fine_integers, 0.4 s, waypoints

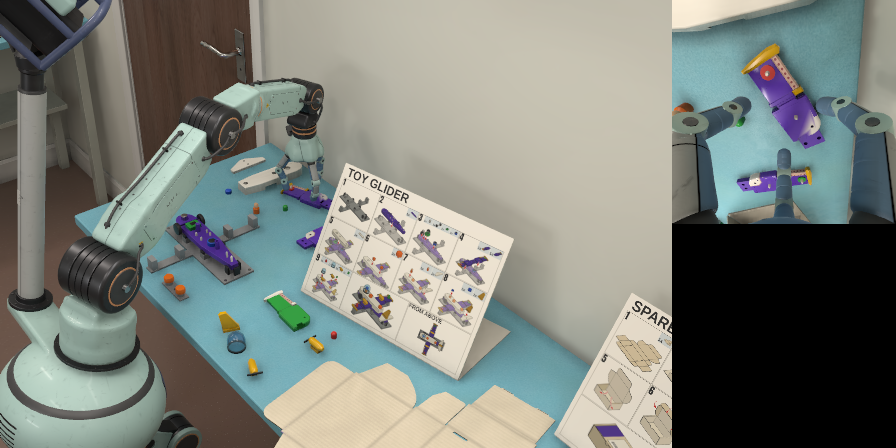R 600 217 44, 0 -1 -100, 74 -68 0, 78, tips 0 -47 147, 41 23 147, -41 24 147. Base. Camera -536 -1372 1300, 50 65 -57, 79 -61 0
59976,21654,4410,28704,12631,-66,7825,0,-4740,14682,4051,2339,14705,-4075,2379,14685,0,0,0

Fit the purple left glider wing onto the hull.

60103,21805,1584,28640,12773,-40,7879,0,-4735,14671,4079,2361,14708,-4102,2404,14687,2,-8,0
